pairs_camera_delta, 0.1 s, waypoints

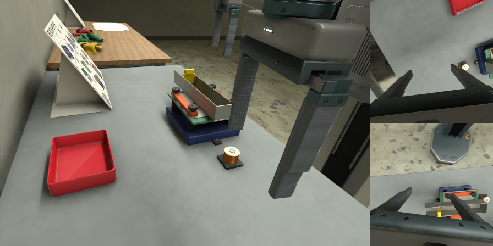R 130 -273 780, -7 85 52, 17 52 -84, 128. L 97 35 298, -7 85 52, -17 -52 84, 128. Base. Camera 1175, 7 -86 -51

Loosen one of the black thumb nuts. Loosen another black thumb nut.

R: position x=+0 y=+0 z=+1 rotation rx=-0.1 ry=-0.1 rz=+0.1 | L: position x=+0 y=+0 z=+1 rotation rx=-0.1 ry=-0.1 rz=+0.1 | base forward=+13 left=+4 turn_left=+0.0
